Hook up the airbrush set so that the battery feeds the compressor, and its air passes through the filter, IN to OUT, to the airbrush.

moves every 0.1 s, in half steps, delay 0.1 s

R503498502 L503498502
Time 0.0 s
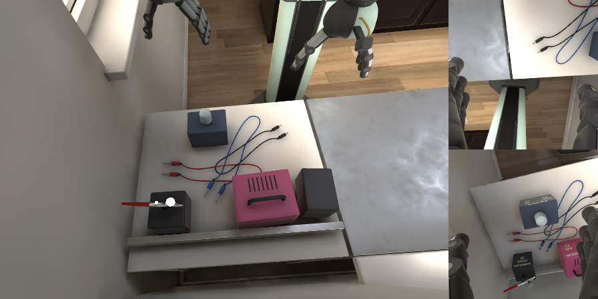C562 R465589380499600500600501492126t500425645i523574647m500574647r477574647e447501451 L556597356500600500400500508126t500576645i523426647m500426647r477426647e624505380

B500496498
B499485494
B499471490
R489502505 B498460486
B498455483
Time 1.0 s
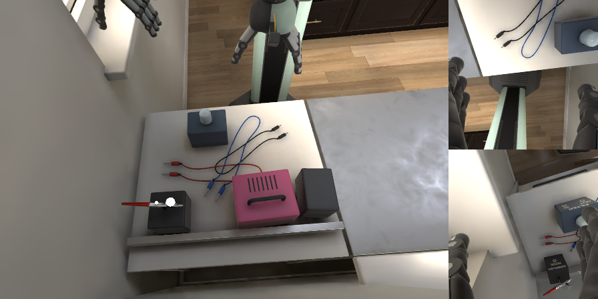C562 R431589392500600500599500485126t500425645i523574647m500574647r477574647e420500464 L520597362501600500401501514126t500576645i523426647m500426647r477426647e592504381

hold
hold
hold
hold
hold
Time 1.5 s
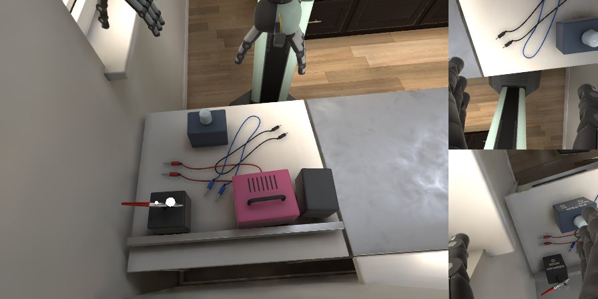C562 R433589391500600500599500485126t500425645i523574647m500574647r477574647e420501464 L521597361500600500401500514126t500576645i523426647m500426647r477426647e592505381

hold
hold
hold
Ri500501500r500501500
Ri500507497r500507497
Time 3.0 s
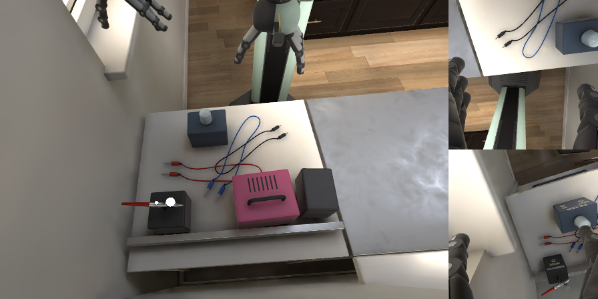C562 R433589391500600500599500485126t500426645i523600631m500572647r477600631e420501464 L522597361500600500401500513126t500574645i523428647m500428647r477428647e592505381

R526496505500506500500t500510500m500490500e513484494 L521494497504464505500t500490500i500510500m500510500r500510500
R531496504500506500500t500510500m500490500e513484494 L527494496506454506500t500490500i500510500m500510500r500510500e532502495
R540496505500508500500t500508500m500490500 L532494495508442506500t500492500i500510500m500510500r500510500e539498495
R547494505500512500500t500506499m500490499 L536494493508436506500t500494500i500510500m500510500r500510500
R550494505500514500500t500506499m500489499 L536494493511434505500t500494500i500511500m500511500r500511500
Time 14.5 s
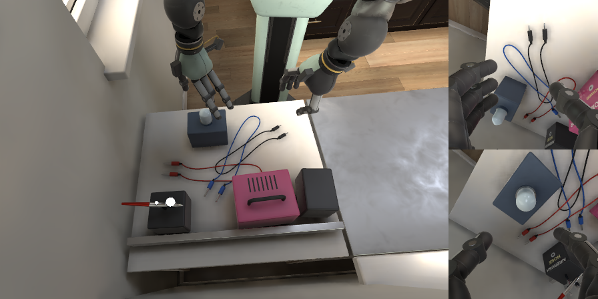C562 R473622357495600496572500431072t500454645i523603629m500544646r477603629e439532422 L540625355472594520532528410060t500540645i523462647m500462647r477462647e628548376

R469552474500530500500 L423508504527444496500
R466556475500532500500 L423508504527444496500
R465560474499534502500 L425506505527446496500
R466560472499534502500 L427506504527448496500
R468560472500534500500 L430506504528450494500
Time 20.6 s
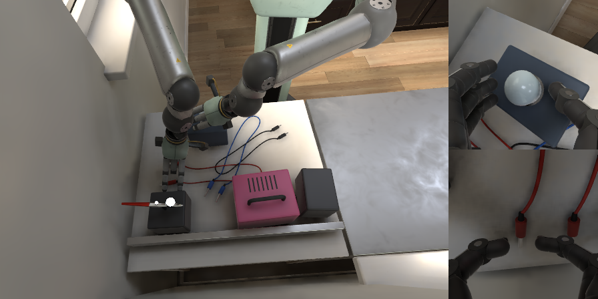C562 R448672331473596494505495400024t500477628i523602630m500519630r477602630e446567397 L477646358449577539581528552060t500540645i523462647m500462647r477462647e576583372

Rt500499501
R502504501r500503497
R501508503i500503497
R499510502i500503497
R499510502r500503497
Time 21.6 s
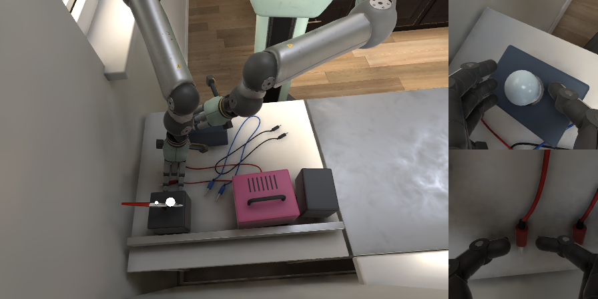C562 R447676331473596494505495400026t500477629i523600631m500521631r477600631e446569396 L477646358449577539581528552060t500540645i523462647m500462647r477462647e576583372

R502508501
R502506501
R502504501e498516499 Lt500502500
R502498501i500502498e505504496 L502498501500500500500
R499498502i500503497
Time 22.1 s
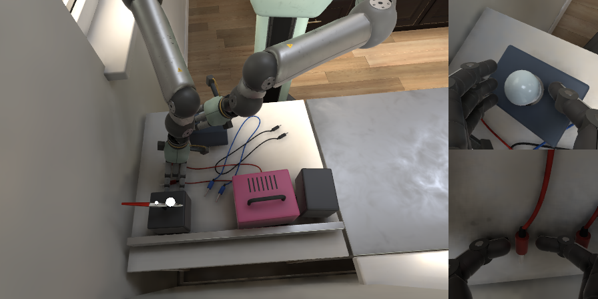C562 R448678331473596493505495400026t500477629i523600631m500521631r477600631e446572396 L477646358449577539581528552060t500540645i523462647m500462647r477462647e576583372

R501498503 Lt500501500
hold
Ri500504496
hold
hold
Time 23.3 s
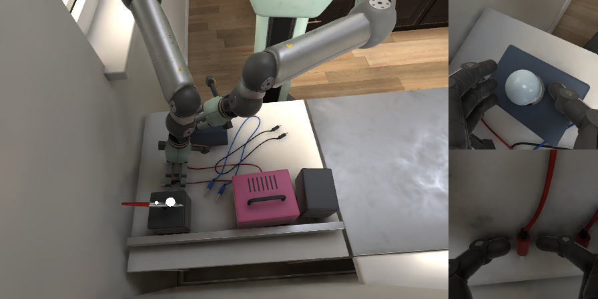C562 R448678331473596493506495400026t500477629i523601631m500521631r477600631e446571396 L477646357449577539581527552060t500540645i523462647m500462647r477462647e576583372

Rt500504500m500496500 Lt500495500i500505500m500505500r500505500
Rt500505500m500495500
Rm500495500r500503497 Lt500495500i500505500m500505500r500505500
Rt500504500m500495500 Lt500495500i500505500m500505500r500505500
R499486502500498500500m500495500 Lt500495500i500505500m500505500r500505500
R493466500500496500500t500503500m500495500 Lt500495500i500505500m500505500r500505500
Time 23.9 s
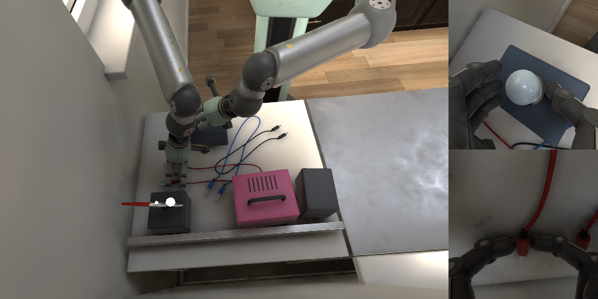C562 R448678331473596493506495400014t500482629i523600631m500514631r477599632e446570396 L477646357449577539581527552048t500534645i523469647m500469647r477469647e576583372

R474448495500488500500t500504500m500495500 Lt500498500i500505500m500505500r500505500
R455440492500478500500t500504500m500495500 Lt500500499i500505500m500505500r500505500
R441436492500466500500t500504500m500495500e466476530 L502498504i500505500m500505500r500505500
R433436499500458500500t500504500m500495500e453480541 Li500505500m500505500r500505500
R448444530502456501500t500505499e443470560 Li500505500m500505500r500505500
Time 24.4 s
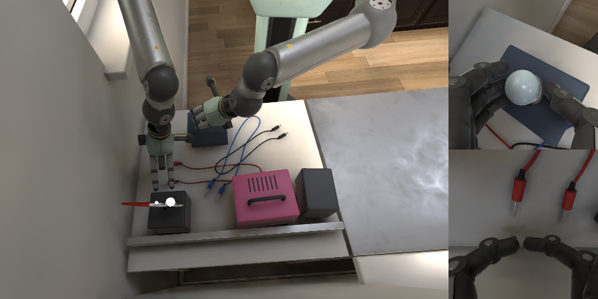C562 R437663329475596488527495404002t500487630i523600632m500507631r477599632e440564402 L477646357449577539581527552039t500533645i523476647m500476647r477476647e576583372

R470450567502454501500t500505499 Li500505500m500505500r500505500
R495460590500458500500t500505499 Li500505500m500505500r500505500
R512472597500464500500t500500499m500498499e432500591 Li500505500m500501500r500505500
R519480597502468501500t500501498i500501499m500495497r500501499e443514582 Lt500500501i500505500r500505500
R521480594502470501500i500499501r500499500 Li500505500r500505500
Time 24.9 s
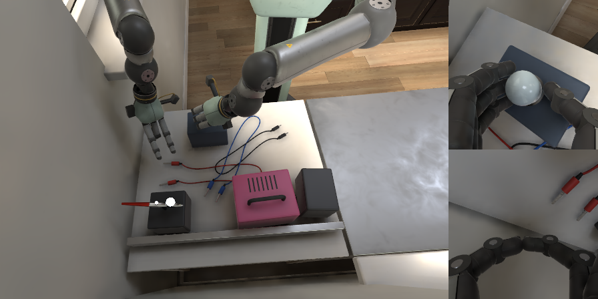C562 R433652348482596478562494422000t500490629i523600632m500505631r477599632e421558425 L477646358449577539581527552037t500533644i523483647m500478647r477483647e576583372

R522478597502470501500t500502499i500498502m500496498r500499501 Li500505500m500501499r500506500
R522480597503470499500i500498501r500499500 Li500506500r500501500
R526488594503466499500i500498501r500501499 Lt500497499i500502499m500503499r500502499
R534496593503460499500i500499501 Lt500490498i500504498m500507499r500505498
R546514579503454499500i500495503r500496503 Lt500484495i500507496m500510497r500509496
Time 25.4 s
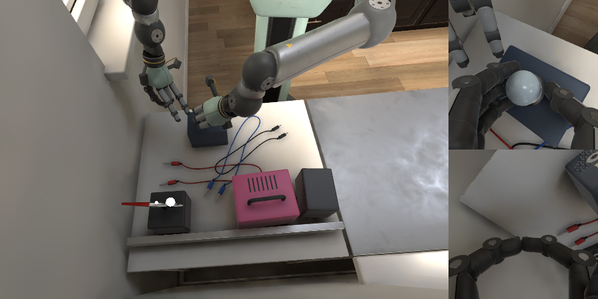C562 R440648374489596474583495445000t500490629i523596634m500504630r477596635e409564449 L477646357449577539581527552036t500533645i523487647m500479647r477485647e576583372

R560534562503446499500i500495503e488530540 Lt500483495i500509496m500511496r500510496
R567552540502444501500t500501499i500497502 Lt500484495i500509496m500512496r500511496
R569562522500446500500i500499501 Lt500485496i500509497
R569566512501450498500i500499501e501528474
R564566505501452498500m500498499e503528463 Li500508497
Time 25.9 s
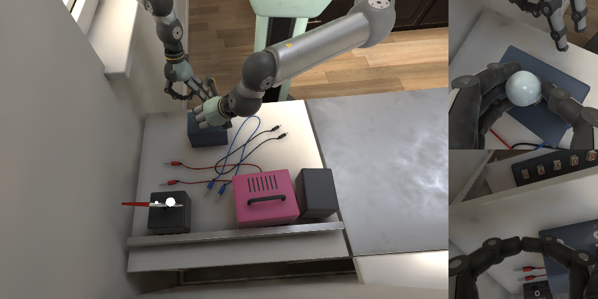C562 R456660386502596472600495492000t500490629i523592637m500504630r477592637e406571458 L476646358449577539581527552031t500529644i523489646m500480647r477487646e576583372

R550556497501464498500e503526466
R533542491498478499500
R517522492498488499500m500498498r500499500
R507504497
Rr500499500
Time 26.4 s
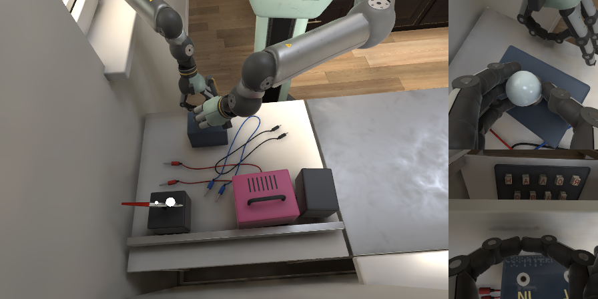C562 R466672385509596473599495516000t500490629i523591638m500504630r477591638e407577449 L476646358449577539581527552031t500529644i523489646m500480647r477487646e576583372

hold
hold
R496488507500504500500t500499500i500502499m500501500r500503499
R487474513500510500500t500492500i500507495m500510501r500507496
R469456510500520500500t500487501i500510492m500516500r500510492
R452440504500532500500t500488501m500515500r500507494
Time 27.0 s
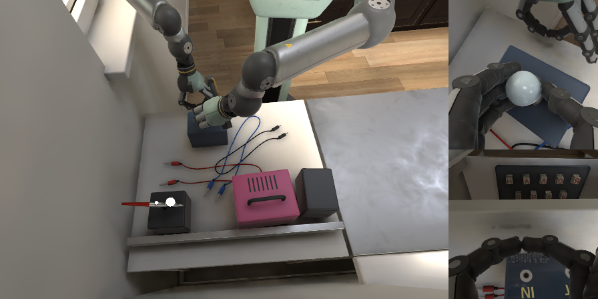C562 R464669386509596473599494513001t500488629i523594636m500507630r477595636e406577452 L476646358449577539581527552031t500529644i523489646m500480647r477487646e576583372

R438432499500542500500i500505495
R431430495501546503500t500497499
R425428486501552503500m500501500r500504496
R426434474502554501500i500501499
R434452451500552500500i500501500
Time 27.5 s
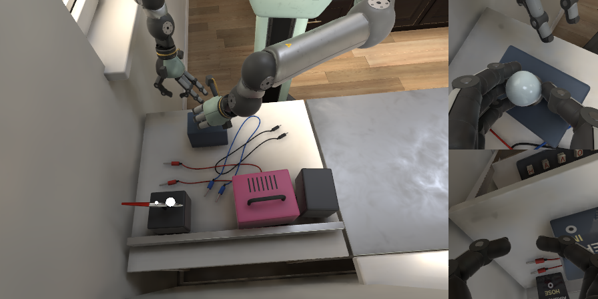C562 R446652385498596472596494474026t500477628i523602629m500521630r477599633e405576462 L476646358449577539581527552031t500529644i523489646m500480647r477487646e576583372

R445470427499552502500t500500501e515456435
R459490410501546503500e523446412
R474504403501538503500r500504496e531454403
R479516399499536502500e538470400
R481518398499534502500e545484397
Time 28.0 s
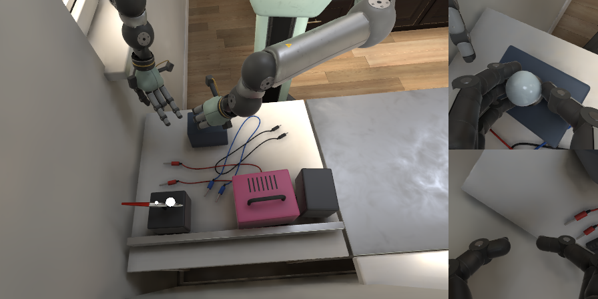C562 R432646365486596477575495435027t500477629i523603629m500521630r477598633e409565445 L476646358449577539581527552031t500529644i523489646m500480647r477487646e576582372

R483520400499532502500e550490401
R486520399497532501500r500504496
R496528401497538501500
R513536408499542502500
R541548436498544503500
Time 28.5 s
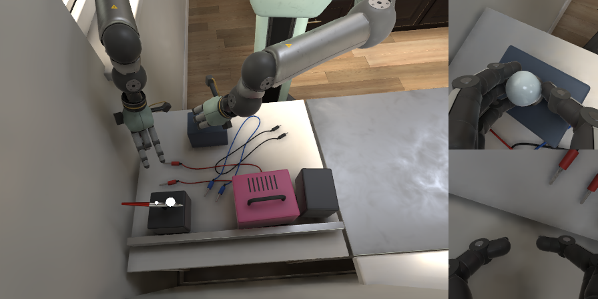C562 R427653337480596483549495413027t500477629i523603629m500521630r477598634e424563418 L476646358449577539581527552031t500529644i523489646m500480647r477487646e576583372

R569556472498542503500r500504496
R579558500499536502500
R576552512497530501500
R562542515497524501500e532520473
R544532513499516502500e529510478
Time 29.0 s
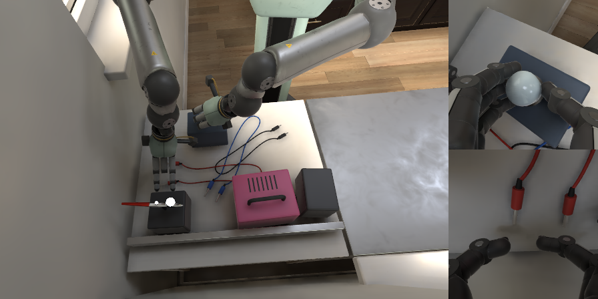C562 R442668330473596491514495401027t500477629i523603629m500521630r477597634e439573400 L476646358449577539581527552031t500529644i523489646m500480647r477487646e576583372

R524518507500508500500r500504497e519508486
hold
R502498504
Rr500504496
hold
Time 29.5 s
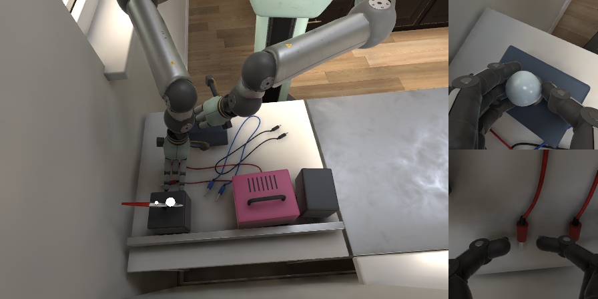C562 R448673331473596493506495400027t500477629i523603629m500521630r477599632e443574398 L476646358449577539581527552031t500529644i523489646m500480647r477487646e576583372

R502502501r500504497
R500506500r500502498
R500508500r500503497
R500508500500502500500
R500508500
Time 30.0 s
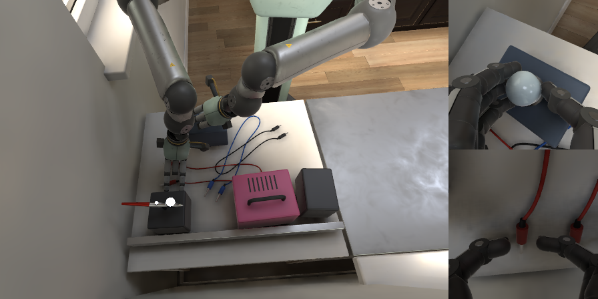C562 R448674331473596493506495400027t500477629i523603629m500521630r477601630e443575398 L476646358449577539581527552031t500529644i523489646m500480647r477487646e576583372

R502508501
R501508503
R501508503
R502508501
R503506502
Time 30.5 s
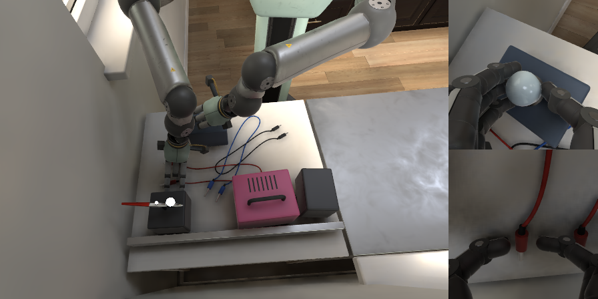C562 R448677331473596494505495400027t500477629i523603629m500521630r477603629e444576397 L476646358449577539581527552031t500529644i523489646m500480647r477487646e576583372

R503504502
R502496501 L503498502
R502496501
hold
hold
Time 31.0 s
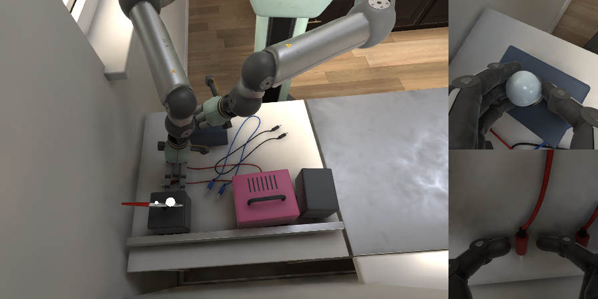C562 R448678331473596494506495400026t500477629i523603629m500521630r477603629e444577397 L476646357449577539581527552031t500529644i523489646m500480647r477487646e575582372

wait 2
Rt500503500m500497500
Rt500504500m500495500
Rt500504500
Rt500504500m500495500 Lt500487497i500507497m500511497r500509497
Rm500495500 Lt500490498i500505498m500509497r500507498
Rt500503500m500495500 Lt500488498i500506498m500510497r500508498
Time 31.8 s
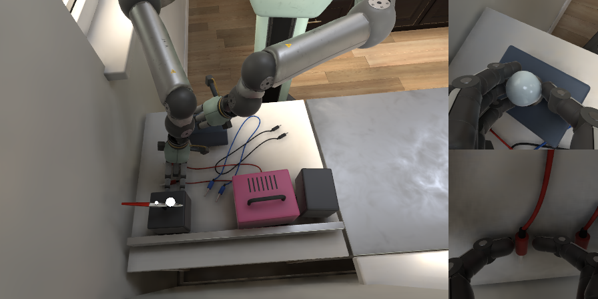C562 R448678331473596494505495400018t500481629i523603629m500517630r477603629e444577397 L476646357450577539581527552031t500529644i523489646m500480647r477487646e575582372

Rt500503500m500495500 Lt500486496i500507497r500509497
Rt500504500m500495500 Lt500484496i500508497m500512497r500510497
Rt500501499m500497499r500499501 Lm500512496r500510496
Rt500504497i500497502m500492495r500495504
Rt500507494i500494505m500486490r500494505
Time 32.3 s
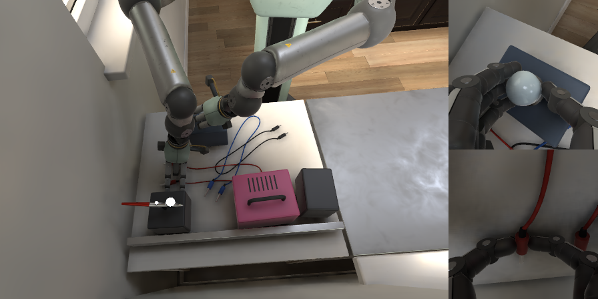C562 R448678331473596494505495400010t500484630i523603629m500512631r477603629e444577397 L476646357450577539581527552031t500529644i523489646m500480647r477487647e575582372

Rt500509494i500494505m500486490r500494505
R503498502t500510495i500494505m500485492r500494505
Ri500494505r500494505
Ri500494505r500493505
R501500503i500494505r500493504
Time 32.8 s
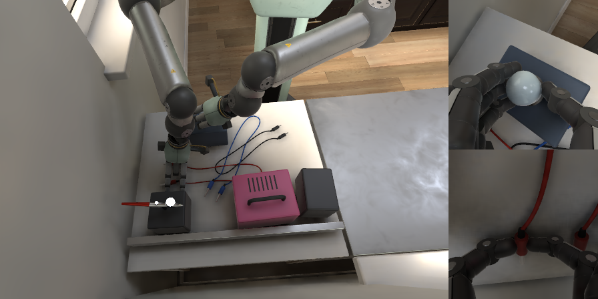C562 R448678331473596493505494400008t500485629i523599633m500510630r477594636e444577397 L476646357450577539581527552031t500529644i523489646m500480647r477487647e575582372

Ri500493505r500494504
Ri500491506r500494504
R501492503i500492506r500494503
R496474502502498501500i500494505r500497501
R496468502502496501500i500493505r500499500
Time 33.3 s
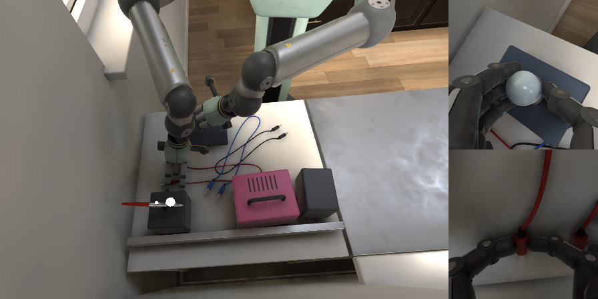C562 R448677330473596493505494400008t500485629i523596635m500510630r477584643e443577397 L476646357450577539581527552031t500529644i523489646m500480647r477487647e575582372

R499480502i500494504r500497501
Ri500497502r500495502
hold
hold
hold
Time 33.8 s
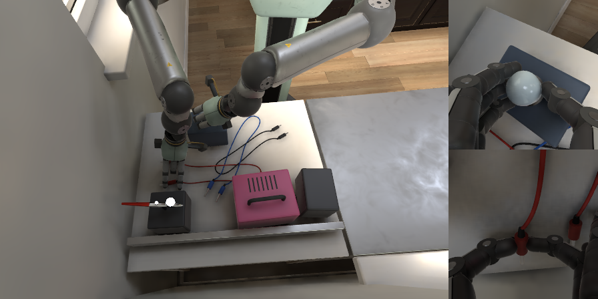C562 R447674330473596493507495400008t500485629i523586642m500510630r477578645e443575398 L476646357450577539581527552031t500529644i523489646m500480647r477487647e575582372

R479470496500488500500
R453442490500474500500
R437432497500464500500
R437436508500456500500
R456444540500454500500e438464567
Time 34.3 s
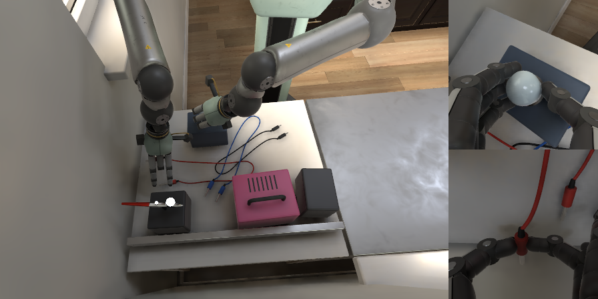C562 R436662329475596487528495404008t500485629i523587642m500510630r477578645e437569403 L476646357450577539581527552031t500529644i523489646m500480647r477487647e575582372

R480454573499454502500e429468585
R501466592500460500500e433480590
R515474597502466501500
R520478595502470501500
R520480595503470499500
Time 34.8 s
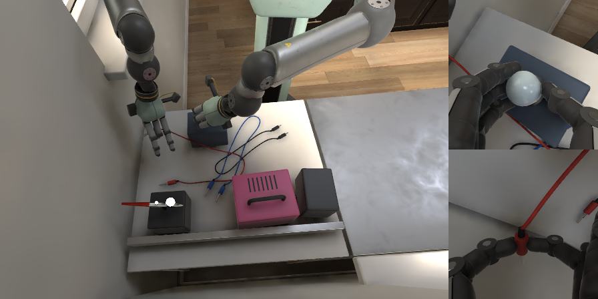C562 R434652350481596478563494422008t500485629i523587642m500510630r477578645e419562426 L476646357450577539581527552031t500529644i523489646m500480647r477487647e575582372

R519480597503470499500
R522480597501468498500
R529488594500464500500
R536500589502458501500e477528574
R549518574503452499500e486526553
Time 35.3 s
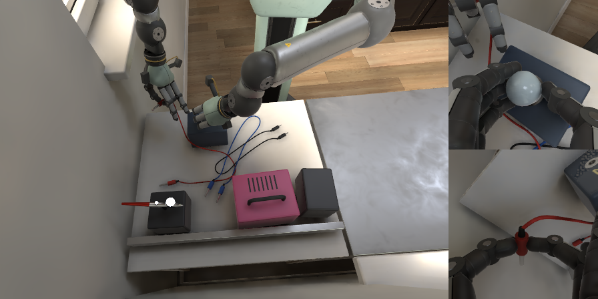C562 R440648375489596473584494447008t500485629i523587642m500510630r477578645e408568451 L476646357450577539581527552031t500529644i523489646m500480647r477487647e575582372

R562538558503448499500e492524533
R567554537503446499500
R569562520503446499500
R568566510501448498500
R563564503500454500500
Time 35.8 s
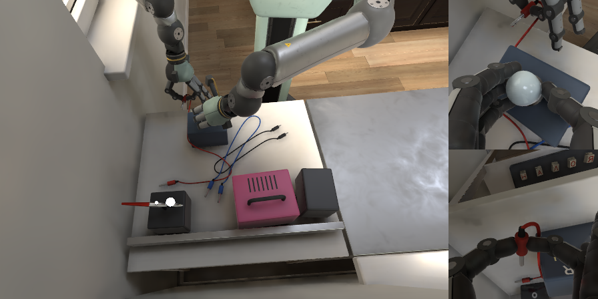C562 R458661386503596472600495493008t500485629i523587641m500510630r477578645e406573457 L476646357450577539581527552031t500529644i523489646m500480647r477487647e575583372

R545552497500466500500t500511494m500484490e503518466
R528538490498480499500e506520470
R515522496499492497500e504510483
hold
R502498501500500500500 Lt500486496i500506497m500511496r500509497
